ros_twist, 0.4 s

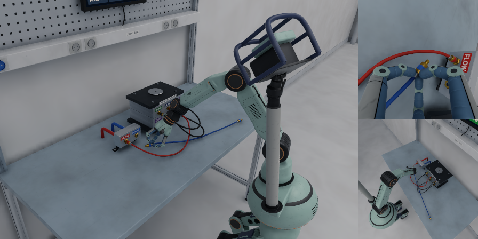R 549 205 67, 35 48 -81, 94 -18 30, 9, tips 0 -14 133, 10 6 129, -10 7 133. Base. Camera -280 1257 1009, 46 -73 -51, -83 -55 4

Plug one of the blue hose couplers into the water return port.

twist: {linear: {x: -0.030, y: -0.008, z: 0.060}, angular: {x: 0.15, y: -0.15, z: -0.65}}
gripper: {position: 0.000}
thumb: {thumb_x: 0.000, thumb_y: 0.000, thumb_z: 0.000}
index: {index_x: 0.000, index_y: 0.000, index_z: 0.000}
middle: {middle_x: 0.000, middle_y: 0.000, middle_z: 0.000}
cmd_vel: {linear: {x: 0.000, y: 0.000}, angular: {z: 0.000}}
